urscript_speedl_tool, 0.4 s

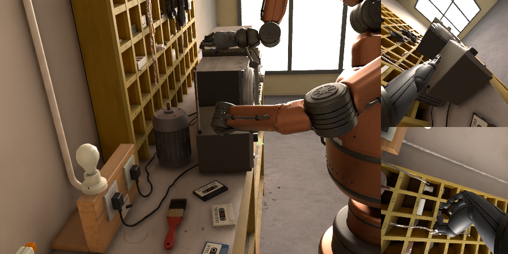R 24 322 1294, -66 40 63, -75 -41 -53, 13, tips 14 21 90, 15 58 92, 6 37 62, -8 34 56. L 66 584 1128, -1 96 28, 3 28 -96, 25, tips 47 -87 63, 22 -121 81, 4 -129 86, -15 -120 84. Camera 1558, -4 42 91, 100 9 0

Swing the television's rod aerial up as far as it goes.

halt
